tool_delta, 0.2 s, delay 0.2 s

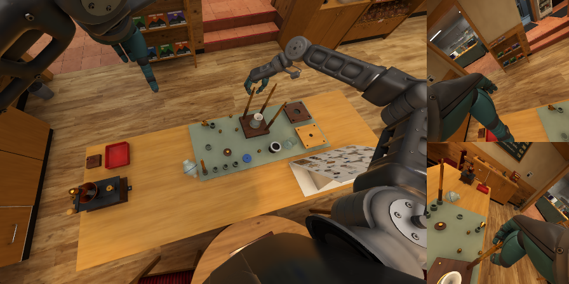R 192 528 485, 0 100 0, -100 0 9, 20, tips 15 29 125, 24 64 125, 6 64 126, -10 40 66. L -158 236 280, 0 100 0, 52 0 -86, 96, tips 15 12 123, 21 -106 124, 4 -106 125, -13 -107 122. Head -31 67. Camera 800, 0 92 39, 100 0 0

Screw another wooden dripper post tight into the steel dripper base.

R500502501500500400499t500499500i500500500m500500500r500500499 L500500500
